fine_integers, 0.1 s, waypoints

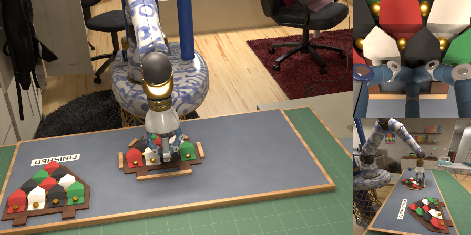R 537 3 35, 0 0 -100, 50 87 0, 0, tips 0 -5 131, 6 4 131, -5 4 132. Base. Camera 1541 -43 707, -87 7 -49, 12 99 -8
53680,266,3451,-8150,-30320,-26,0,0,-478,13107,556,391,13135,-542,380,13151,0,0,0

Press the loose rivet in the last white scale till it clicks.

53663,-2949,3342,-8155,-30306,-6,1924,0,1320,11500,-1738,-1009,10557,1849,-1021,10605,15,17,-1
